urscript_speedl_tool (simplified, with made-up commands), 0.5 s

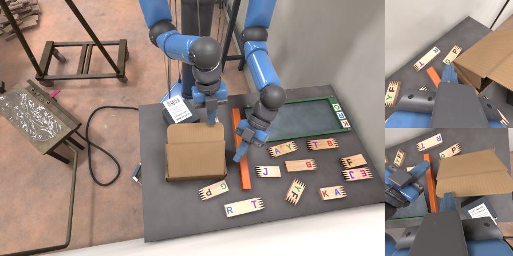R 82 579 304, 17 93 -32, -98 13 -13, 0. L 176 660 203, -37 67 -64, -74 20 65, 0. Base. Camera 1662, 3 90 43, 100 -3 0

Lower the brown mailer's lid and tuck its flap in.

right: speedl(in_tool([0.000, 0.000, 0.000, 0.00, 0.00, 0.00]), a=5)
right: rq_move(254)
left: speedl(in_tool([0.033, 0.002, 0.092, -0.41, -0.10, 0.57]), a=5)
left: rq_move(255)
set_base([0.000, 0.000, 0.000])
